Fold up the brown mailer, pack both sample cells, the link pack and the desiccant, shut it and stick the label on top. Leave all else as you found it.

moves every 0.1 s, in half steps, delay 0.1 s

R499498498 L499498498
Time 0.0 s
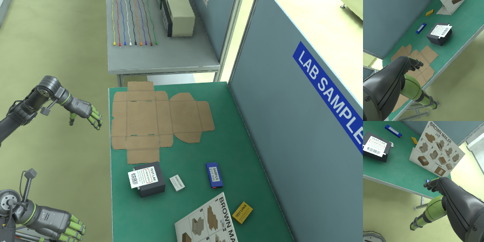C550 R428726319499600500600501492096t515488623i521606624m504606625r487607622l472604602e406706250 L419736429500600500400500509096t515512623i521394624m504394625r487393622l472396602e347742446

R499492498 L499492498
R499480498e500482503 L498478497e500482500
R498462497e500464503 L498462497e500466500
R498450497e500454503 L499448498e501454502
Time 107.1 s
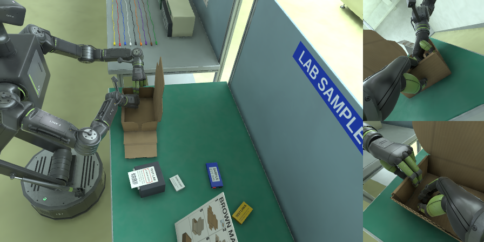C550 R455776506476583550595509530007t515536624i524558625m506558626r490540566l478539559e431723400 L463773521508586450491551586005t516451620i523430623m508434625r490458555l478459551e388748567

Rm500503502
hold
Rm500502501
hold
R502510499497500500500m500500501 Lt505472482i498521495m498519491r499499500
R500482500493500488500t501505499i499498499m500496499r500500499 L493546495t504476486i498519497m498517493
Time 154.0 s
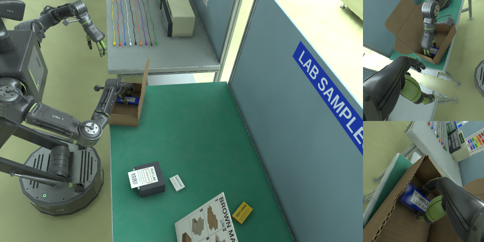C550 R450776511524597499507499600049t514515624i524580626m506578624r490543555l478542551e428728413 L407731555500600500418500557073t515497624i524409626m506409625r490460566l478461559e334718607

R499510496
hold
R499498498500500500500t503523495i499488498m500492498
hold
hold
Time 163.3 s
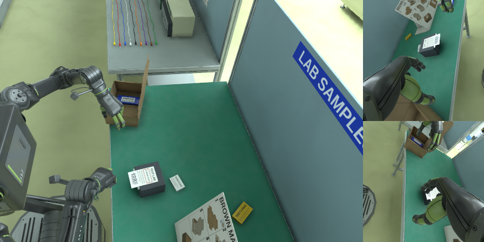C550 R450736355500600500532500595071t515504624i524590626m507590625r490540566l479539560e437710263 L450736434504600503424501564079t515500624i524407626m506406625r490460566l478461559e380728492

R555520387500538500500t500498500i499502500m500502500 L613522433505514493500t500503500i500496500m500497500
R555520389500538500500 L612522436507514492500
R555520389500538500500t500498500i500502500m500502500 L612522439507514492500t500503500i500497500m500497500
R555522389499536498500 L612524439505514491500
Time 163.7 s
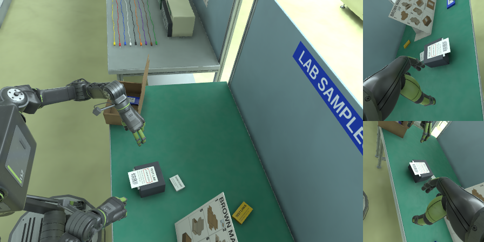C550 R463741332499600501557500582075t515502624i523592626m507592625r490540566l479539560e419707246 L474741420508599507431500573086t515504624i524402626m506403625r490460566l478461559e404732477

R556522391499536498500t500498500i500502500m500502500 L612524439504514492500t500503500i500497500m500497500
R556520391500538500500 L612524439504514492500
R556518391500538500500t500498500i500502500m500502500 L613522440505516491500t500503500i500497500m500497500
R555520392499538498500 L613522440505516491500
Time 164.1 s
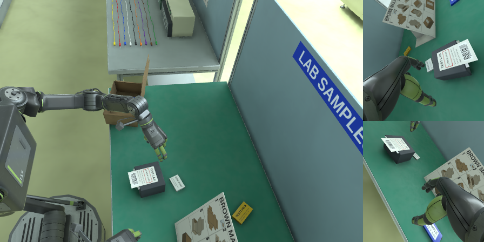C550 R475746308499600501577500564079t515500624i524594626m507594625r490540566l479539560e405703239 L499746406513599510440500580093t515507624i524399626m506400625r490460566l478461559e420730461

R550520399499534498500t500498500i500502500m499502500 L606520444504514492500t500502499i500498499m500497500
R541514416499528498500 L586518454501510492500
R532510434499524498500m500501500 L568514466501508492500i500497499m500498500
R528508445500520500500 L560512473501508494500t500501500
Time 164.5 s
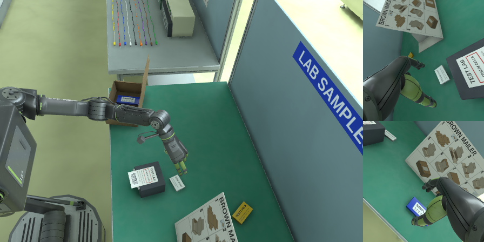C550 R486750288500600501590500544083t515498624i524596626m506596625r490540566l479539560e400700237 L520750394518598512448499585095t515509624i524400626m506397625r490460566l478461559e433721441

R533510435500524500500t500499500i500501500m500501500 L545508479501506494500
R545516413499530498500 L521504491
R540514422499526498500
R518504462499514498500
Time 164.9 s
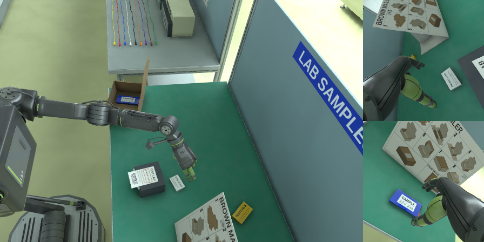C550 R495754271500600501597500526085t515497624i524597626m506596625r490540566l479539560e400701237 L528752390521597513451499587096t515510624i524398626m506396625r490460566l478461559e437713428

hold
hold
hold
L497498500
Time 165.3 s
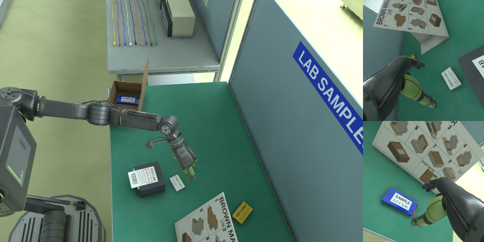C550 R496754269500600500597500522085t515497624i524597626m506596625r490540566l479539560e401702238 L528752390522597512451500587096t515510624i524398626m506396625r490460566l478461559e437714429

hold
R498498504
R497498505
hold
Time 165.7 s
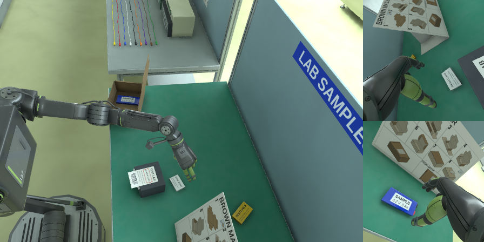C550 R496754269500600500597500522085t515497624i524597626m506596625r490540566l479539560e401702238 L528752390521597512451500587096t515510624i524398626m506396625r490460566l478461559e437714428

hold
hold
R498528517t500503500m500499500 L484528492t500499501i500499500m500501500
R498558532t500509501i500496500m500496500r500501498l500500498 L471558482t500497501i500501500m500503500e488546517
R497572538t500503500i500499500m500499500r500501500l500500499 L467572478501502502500t500492502i500501500r500500499
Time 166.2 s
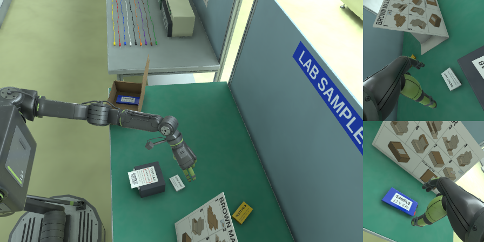C550 R496757270501600500597499522085t515497624i524597626m506596625r490540566l479539560e401702238 L527754389522597512451500587096t515510624i524398626m506396625r490460566l478461559e436716429

R498566532500500500500t500510501i500495501m500494500r500500499l500500498 L469566481t500498501r499500500
R497558522t500497500i500499500m501500500r500500501l500500501 L479558486t500494501i500502500m500503500r500500499
R499546508e512510506 L490548497t500503499i500500499m500501500r500500501
R497542502t500495499i500501499m500502500r500500501 L496542501i500499500m500499500
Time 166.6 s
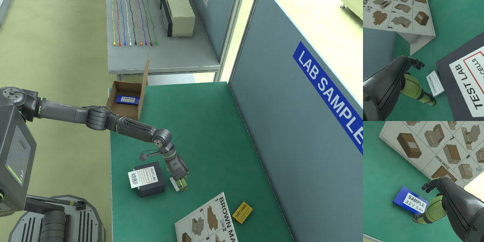C550 R496771277500600501597500522072t515505625i524593626m506592625r490540565l478539558e405707239 L522769385521597513452499588090t515505625i524400626m506400625r490460566l478461559e433726431

R498538501 L497540502m500499500
R496524501 L497524500m500499500
R498506501 L498506501i500501500
hold
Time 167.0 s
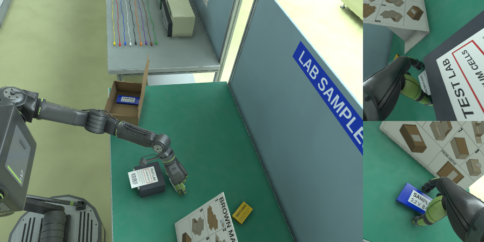C550 R496779277500600501597499522079t515499624i524594625m506593625r490540566l478539560e406708240 L521777385521597512452499588093t515507624i524399626m506399625r490460567l478461559e432728429

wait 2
Rm500501500
hold
L497496502
hold
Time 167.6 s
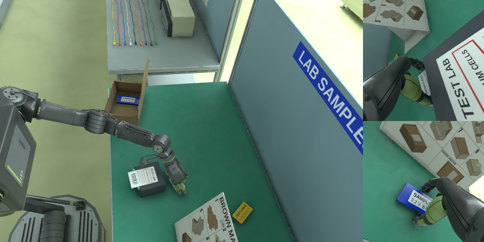C550 R496779277500600501597500522079t515499624i524594625m506593625r490540566l478539560e406708240 L521777385521597512452499588093t515507624i524399626m506399625r490460567l478461559e432728429

hold
Rt500502501m500501501
L498498501
L498500501
Rt500502500m500502501 L498504501
L498506501
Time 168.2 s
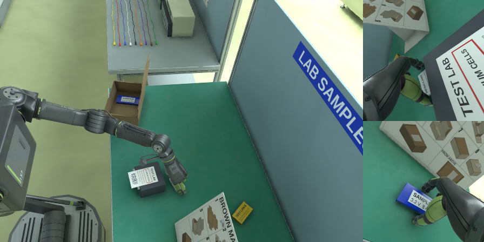C550 R496779277500600501598500522079t515499625i524594625m506593625r490540566l478539560e406708240 L521777385521597512452499588093t515507624i524399626m506399625r490460567l478461559e432728429

hold
hold
Rt500505500i500494500m500496500 Lt500495500i500505500m500505500
L498498501
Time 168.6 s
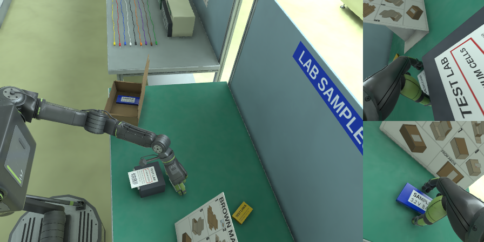C550 R496779277501600501597499522079t515499624i524593625m506593626r490540566l478539560e406708240 L521778385521597512452500588093t515507624i524399625m506399625r490460567l478461559e432729429

R496504501i500494500m500495500 L498498501500500500500t500495500m500505500
Rt500506500i500497500 Lt500496500i500505500m500504500
Rt500506500m500495500 Lt500494501i500504501r500500499
Rt500506500m500495500 Lt500486501i500508501m500507500r500500497l501499498
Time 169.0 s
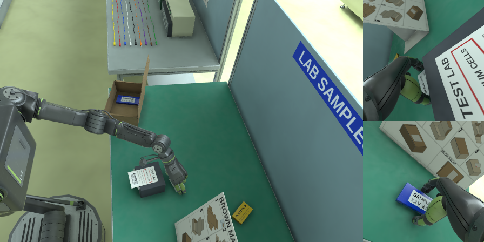C550 R496779277500600501597499522073t515501624i524587625m506591625r490540566l478539560e406708240 L521778385521597512452500588080t515501624i523404625m506406625r490460567l478461559e432729429

Ri500497500m500498500 Lt500486501i500508501m500507500
R497502500t501515501i500493500m500494500r500500498l501500498 Lt501483499i500511500m500509499r500500497l501499497
Rt501523499i499489499m500490499r500500497 Lt501484498i500511500m500510499r500500497
R498500501t501525498i499489499m500489498l501500497 L497498502i500509500r500500497l500500498
